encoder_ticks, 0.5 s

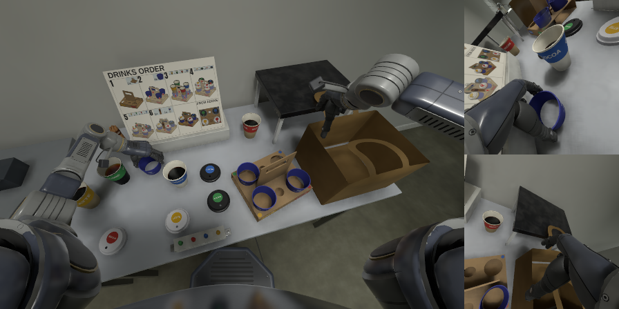R joints 67 98 -87 110 67 -70 60, 501 -279 322, -1 0 -100, 98 -20 -1, 96, tips 15 -12 123, 23 106 124, 6 106 126, -10 40 66, -21 39 59. L joints 54 56 -71 40 91 -78 -99, 513 366 44, 0 0 -100, -25 97 0, 89, tips 15 7 124, 23 -100 126, 6 -94 125, -10 -40 66, -21 -39 60. Torso joints 672. Base. Head 0 56. Camera 105 0 721, 56 0 -83, 0 -100 0
2806,3169,1055,3295,2814,1256,2736,96,15,-12,123,23,106,124,6,106,126,-10,40,66,-21,39,59,2660,2682,1245,2503,3089,1157,917,89,15,7,124,23,-100,126,6,-94,125,-10,-40,66,-21,-39,60,672,0,0,2048,2048,2685

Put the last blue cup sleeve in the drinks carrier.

2806,3169,1055,3294,2814,1256,2736,96,15,-13,123,23,106,124,6,106,125,-10,40,66,-21,39,59,2660,2682,1245,2503,3089,1157,917,69,15,-8,127,23,-94,127,6,-88,125,-10,-40,61,-20,-40,55,672,0,0,2048,2048,2685
